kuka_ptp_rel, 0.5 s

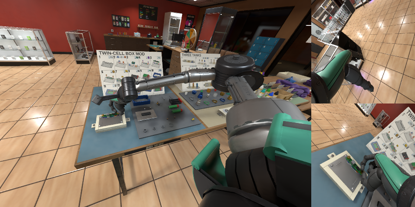R joints 121 58 -120 118 56 -59 75, 535 -194 37, 6 1 -100, 100 -4 6, 0, tips 12 37 106, 25 54 108, 6 44 72, -10 40 65, -21 40 59. L joints 109 68 -61 106 69 -112 58, 477 359 298, 0 0 -100, -85 -53 0, 96, tips 15 12 123, 21 -106 124, 4 -106 125, -13 -107 122, -28 -104 102. Torso joints 233. Base. Head -40 30. Camera 130 -58 400, 59 -56 -58, -64 -76 9

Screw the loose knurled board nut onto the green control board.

R: SET_thumb({thumb_x 5.3, thumb_y -1.3, thumb_z -0.1})
R: SET_index({index_x -3.5, index_y 0.7, index_z -0.4})
